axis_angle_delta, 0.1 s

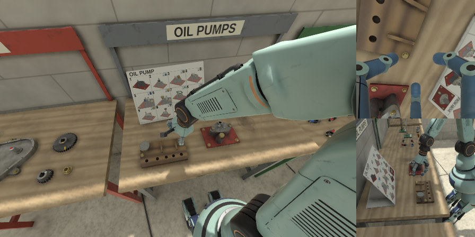R 353 104 113, 28 6 -96, 94 -21 27, 62, tips 0 -39 147, 34 19 147, -34 20 146. Base. Camera 46 191 633, 59 -15 -79, -25 -97 0

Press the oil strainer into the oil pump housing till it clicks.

position: 0.1 6.2 -0.3; rotation: 0.10 0.75 0.66 5.3; gripper: 6.2; thumb: 0.0 0.0 0.0; index: -0.1 0.0 0.0; middle: 0.0 0.0 0.0
